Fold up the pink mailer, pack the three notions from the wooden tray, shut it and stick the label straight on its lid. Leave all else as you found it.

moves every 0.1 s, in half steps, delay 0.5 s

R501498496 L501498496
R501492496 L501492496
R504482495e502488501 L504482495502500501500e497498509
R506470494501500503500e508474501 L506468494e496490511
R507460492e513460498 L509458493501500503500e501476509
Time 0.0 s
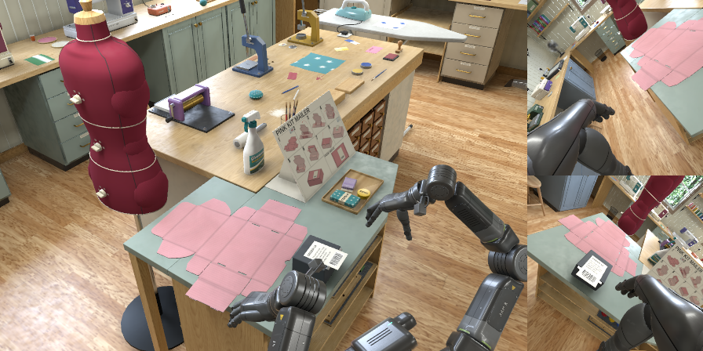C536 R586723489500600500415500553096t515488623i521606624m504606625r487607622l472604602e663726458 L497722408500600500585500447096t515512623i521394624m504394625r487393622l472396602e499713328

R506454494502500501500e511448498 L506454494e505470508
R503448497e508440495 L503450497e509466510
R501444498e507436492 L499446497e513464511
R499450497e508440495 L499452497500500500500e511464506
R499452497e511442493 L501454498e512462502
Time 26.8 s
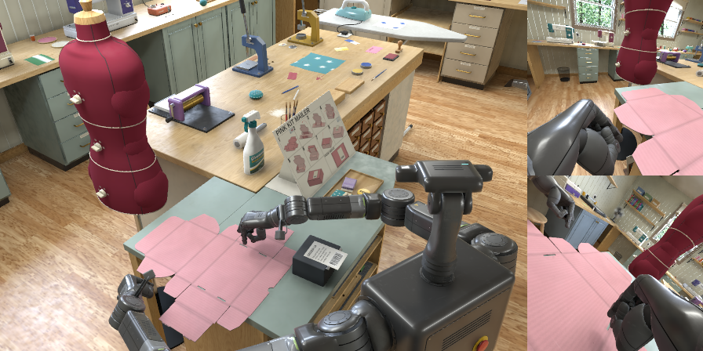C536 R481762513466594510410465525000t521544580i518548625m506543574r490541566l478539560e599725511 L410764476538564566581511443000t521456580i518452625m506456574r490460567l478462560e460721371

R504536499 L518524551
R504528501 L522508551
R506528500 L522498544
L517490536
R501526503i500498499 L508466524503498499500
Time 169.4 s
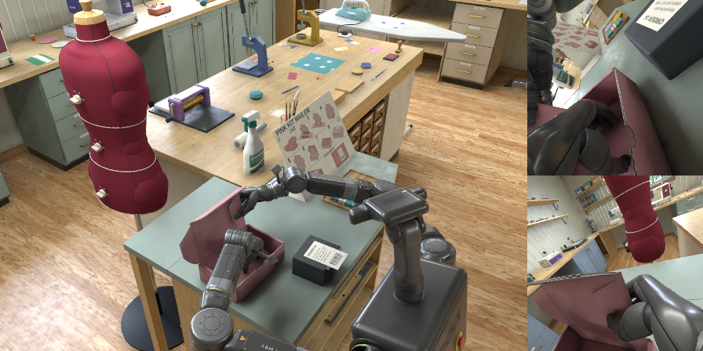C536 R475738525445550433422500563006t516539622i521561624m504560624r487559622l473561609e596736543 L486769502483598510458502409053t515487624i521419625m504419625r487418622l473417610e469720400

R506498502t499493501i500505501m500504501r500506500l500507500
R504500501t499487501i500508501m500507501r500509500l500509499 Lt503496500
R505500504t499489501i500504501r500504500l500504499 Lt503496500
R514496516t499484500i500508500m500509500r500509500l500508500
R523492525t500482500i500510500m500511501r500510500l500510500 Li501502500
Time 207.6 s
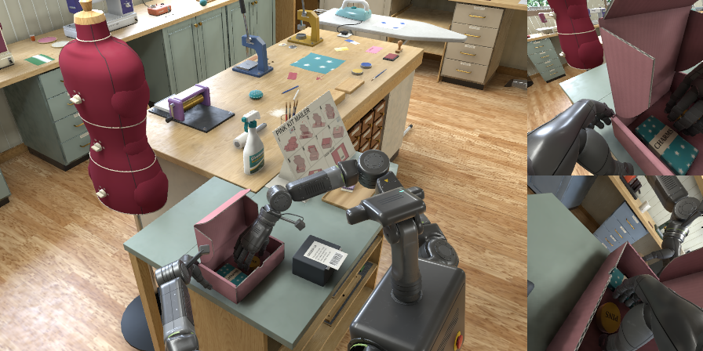C536 R489764503485598511437499422062t515508625i521585626m504586625r488586622l473587609e583701534 L450762482544586525550500413074t515498624i521409625m504409625r487409622l472407608e464720373

R606482555500528500500t500504500i500498500m500498500e615486516
R596490577500530500500t500499500i500501500m500499500e611508517
R586498591501530498500i500501500e603538520
R582502596501530498500i500501500e598556518
R577502598501530498500e590558511
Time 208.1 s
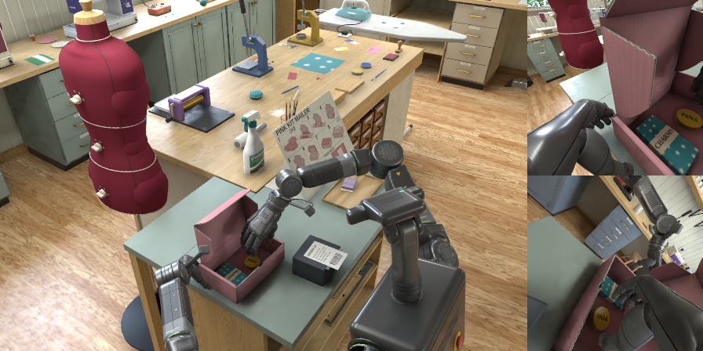C536 R501749504486598513430499429058t515511625i521583626m504585625r488585622l473587609e598692535 L450762482544586525550500413074t515498624i521409625m504409625r487409622l472407608e464720374

R574500601500530500500e580552503
R574500601500530500500
R572500600501530498500
R571502602501530498500
R571502602501530498500
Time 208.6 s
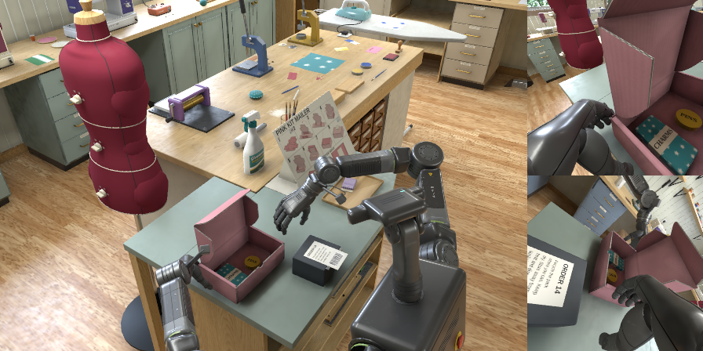C536 R525749529490598516413499451059t515510625i521584626m504583625r488585622l473587609e627702539 L451762483544586525550500413074t515498624i521409625m504409625r487409622l472407608e464720374

R571502602503530499500
R570500600503530499500
R570500600501530498500
R570500602501530498500
R571504602503530499500
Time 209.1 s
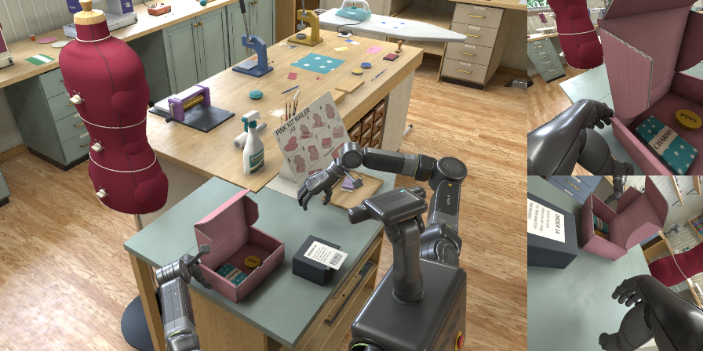C536 R545750557494598517402498478059t515510625i521584626m504583625r488585622l473587609e645714537 L451762483544586525550500413074t515498624i521409625m504409625r487409622l472407608e464720374

R570512600503530499500
R569522597500530500500
R564528593502528501500
R551526571503522499500e493496502
R531516543503514499500e491492501
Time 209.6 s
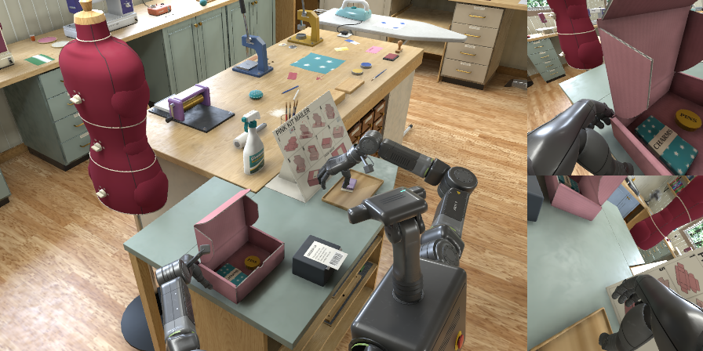C536 R565751585500598519400499506059t515510625i521584626m504583625r488585622l473587609e651721535 L451762483544586525550500413074t515498624i521409625m504409625r487409622l472407608e464720374

R514504520
hold
hold
hold
R501496498500502500500
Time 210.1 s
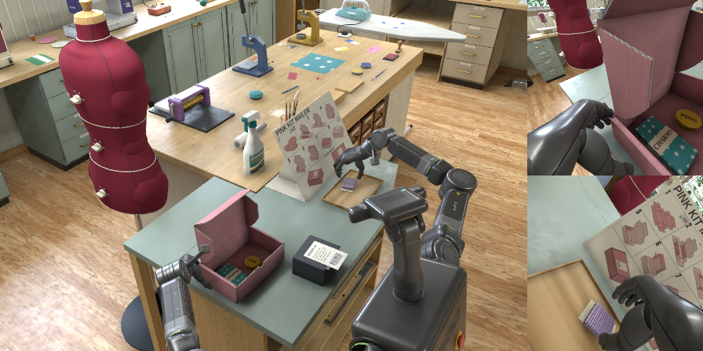C536 R580758607504598518404499528059t515510625i521584626m504583625r488585622l473587609e651721535 L451761483543586525550500413074t515498624i521409625m504409625r487409622l472407608e464720374

hold
R499508496500506500500
R499530491500514500500
R500536489500516500500
R500524494
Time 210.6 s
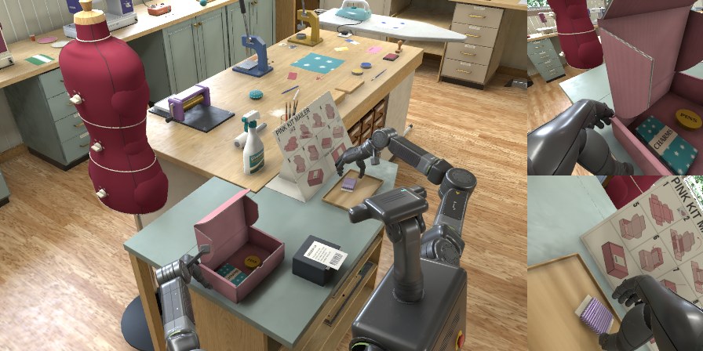C536 R581758608505598518404499529059t515510625i521584626m504583625r488585622l473587609e651721535 L451762483544586525550500413074t515498624i521409625m504409625r487409622l472407608e464720374

R499514496
R501508498
R501502496
R501500496
R504500495
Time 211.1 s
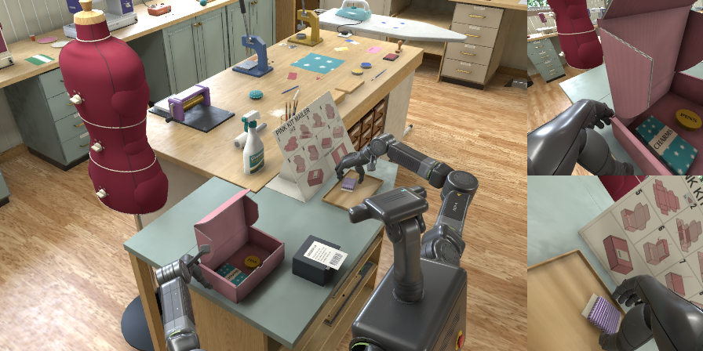C536 R581765607506598517407499538059t515510625i521584626m504583625r488585622l473587609e653723534 L451762483544586525550500413074t515498624i521409625m504409625r487409622l472407608e464720374

R508502495
R508502495
R503504497
R499504497
hold
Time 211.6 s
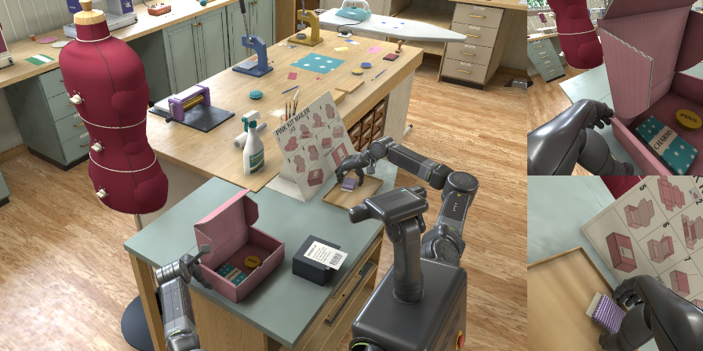C536 R581767607506598517407499538059t515510625i521584626m504583625r488585622l473587609e653724534 L451762483544586525550500413074t515498624i521409625m504409625r487409622l472407608e464720374

hold
Rt500502500i500497500m500497500r500498500l499497500
Rt500504500i500495500m500495500r500495500l499495500
Rt500504500m500495500
Rt500504500i500495500m500495500r500495500l500495500
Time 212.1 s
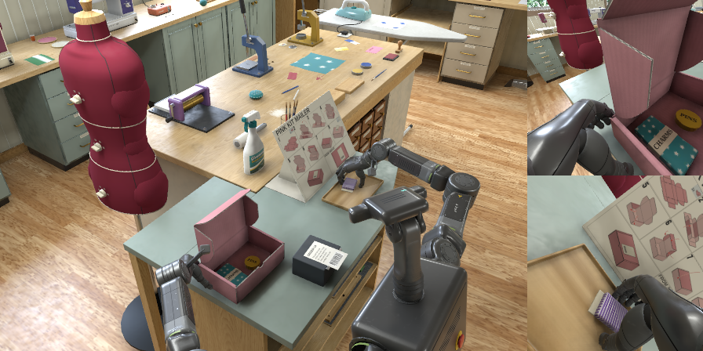C536 R582768606506598518407499538059t515510625i521584626m504584625r488585622l473587609e654725533 L451762483544586525550500413074t515498624i521409625m504409625r487409622l472407608e464720374

Rt500504500i500495500m500495500r500495500l500495500
Rt500504500i500495500m500495500r500495500l500495500
Rt500504500i500495500m500495500r500495500l500495500
Rt500499500i500494500m500500499r500494500l500495500
Ri500494500r500494500l500495500
Rt500504499i500498499m500498499
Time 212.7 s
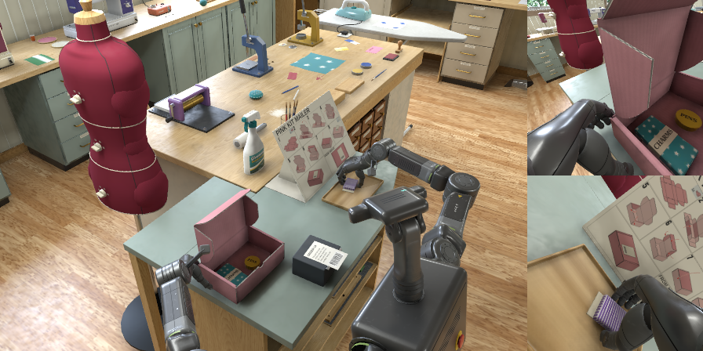C536 R582768606506598518407499538047t515515625i521578626m504576626r488578622l472579609e654725533 L451762483544586525550500413074t515498624i521409625m504409625r487409622l472407608e464720374

Rt501512498i500497499m500496500r500499499
Rt501518498i500495499m500495500r500498499
R501496498t501517497i500494499
R501486498i500492499m500495499r500499500l500499500
R501472498t500515498r500498500
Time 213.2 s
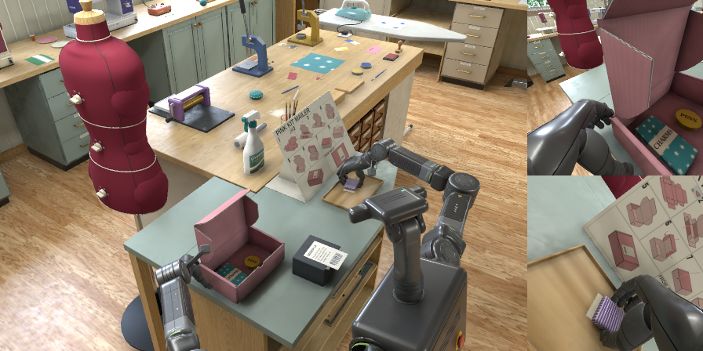C536 R582768606506598518407499538045t515514625i521574626m504575625r488570622l472572609e654725533 L451762483544586525550500413074t515498624i521409625m504409625r487409622l472407608e464720374

R499452497m500494498
R499442497
R499458497
hold
hold
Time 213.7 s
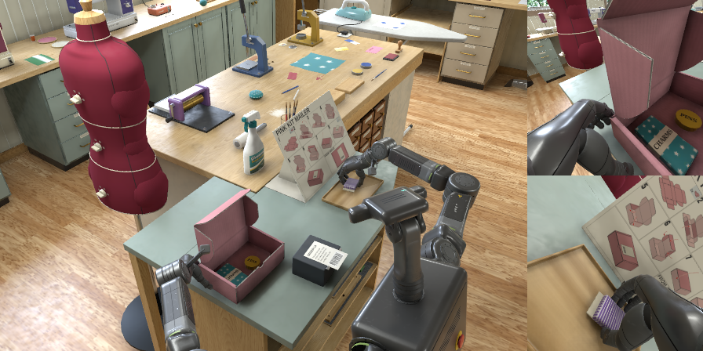C536 R582766606506598517407499538042t516517624i521575626m504574626r488570622l472571609e654724533 L451762483544586525550500413074t515498624i521409625m504409625r487409622l472407608e464720374

hold
hold
R478470456500490500500
R454444415500478500500
R441442398502472501500t499515497m500494498
R437458398500472500500
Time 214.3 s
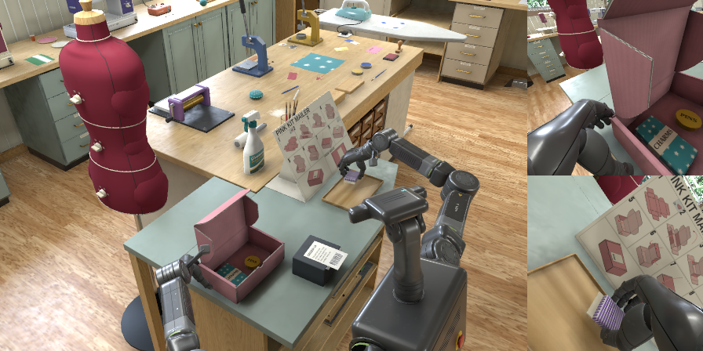C536 R582758607506598517407499538042t516517625i521574626m504574625r488570622l472570609e653723534 L451762483544586525550500413074t515498624i521409625m504409625r487409622l472407608e464720374

R431476396500470500500
R427490397500472500500
R425496396498472499500
R425494396498472499500e470470513 Le499498502
R425496396500472500500e464464512
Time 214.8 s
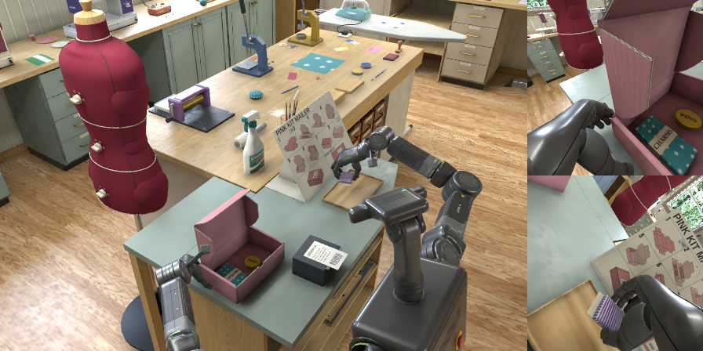C536 R570748587503598519402499520042t515517624i521574625m504574625r488570622l472570609e653723533 L451761482544586525550500413074t515498624i521409625m504409625r487409622l472407608e464720374

R426494399499472502500e459466513
R427496397497472501500e448466515
R427496397499472502500e442462513
R425496396499470502500e434460512
R427496397500472500500e426458510
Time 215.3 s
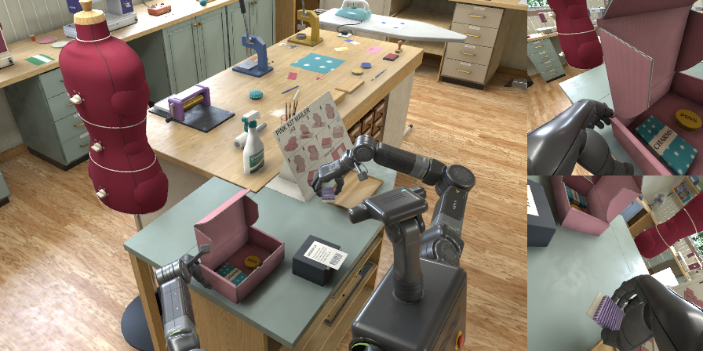C536 R549747560499598520400500493042t515517624i521574625m504574625r488570622l472570609e647717536 L451762483544586525550500413074t515498624i521409625m504409625r487409622l472407608e464720374

R425494401500472500500e417460506
R423496400499472502500e412464502
R421498401499472502500e403472499
R420496403499472502500e397470491
R422498404499472502500
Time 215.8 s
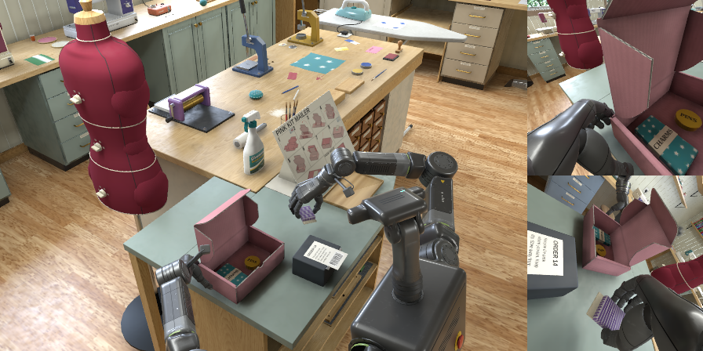C536 R528747532493598518406500467042t515517624i521574625m504574625r488570622l472570609e630706540 L451761483544586525550500413074t515498624i521409625m504409625r487409622l472407608e464720374

R421498406499472502500
R417498411499472502500e391494473
R410500421499474502500e385504465
R398504448499472502500e384522462
R392514480500474500500
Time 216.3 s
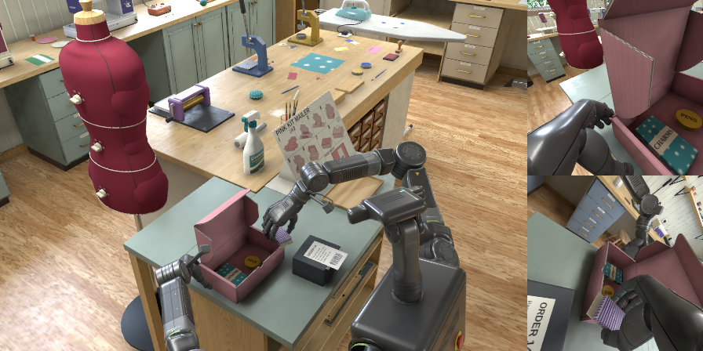C536 R505746506489598515418500443042t515517624i521574625m504574625r488570622l472570609e603697538 L451762482544586525550500413074t515498624i521409625m504409625r487409622l472407608e464720374

R427528501499484502500
R472548507
R494548511
R497548509
R497542508e493520502
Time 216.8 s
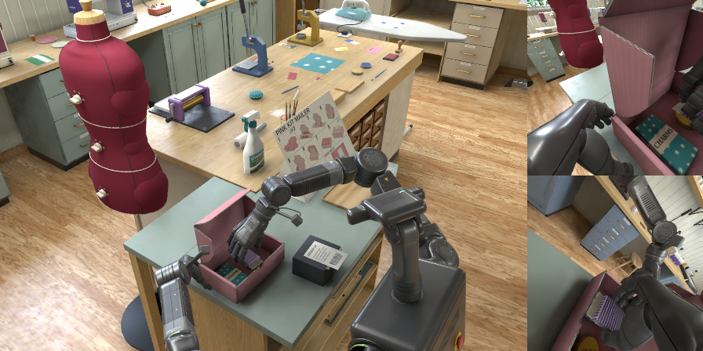C536 R478748489486598512435500424042t515517624i521574625m504574625r488570622l472570609e572700529 L450761482544586525550500413074t515498624i521409625m504409625r487409622l472407608e464719374

R499534504m500493498
R502520501
R504510499
hold
hold
